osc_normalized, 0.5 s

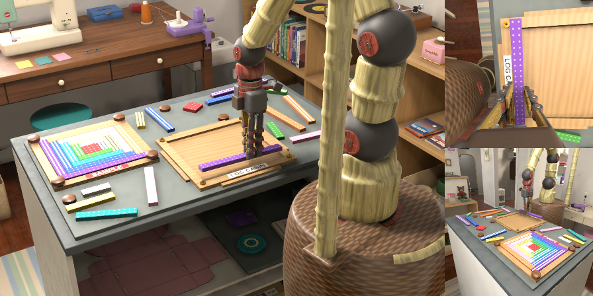R 401 7 69, -5 4 -100, 98 -20 -6, 24. Base. Camera -697 990 920, 68 -54 -50, -64 -77 -3

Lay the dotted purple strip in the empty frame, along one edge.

[-0.005, 0.006, -0.020, 0.007, 0.011, 0.001, 0.73, 0.000, 0.000, 0.000]
